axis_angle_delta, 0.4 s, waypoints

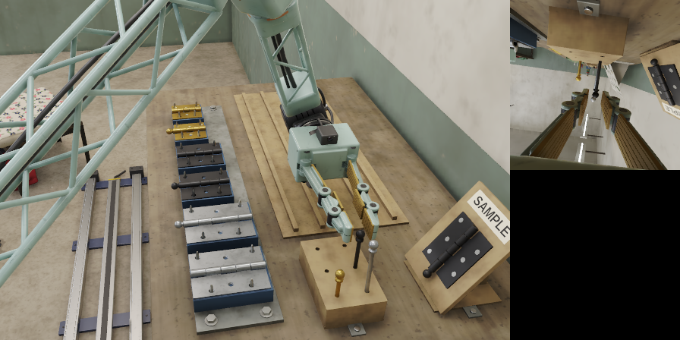R 300 -584 121, -100 0 -7, 0 -100 0, 30. Base. Camera -305 -300 659, 82 -15 -56, -18 -98 1

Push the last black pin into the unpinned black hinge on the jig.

position: -0.2 0.0 0.0; rotation: 0.33 -0.57 -0.75 0.1; gripper: 0.0
base: 0.0 0.0 0.0
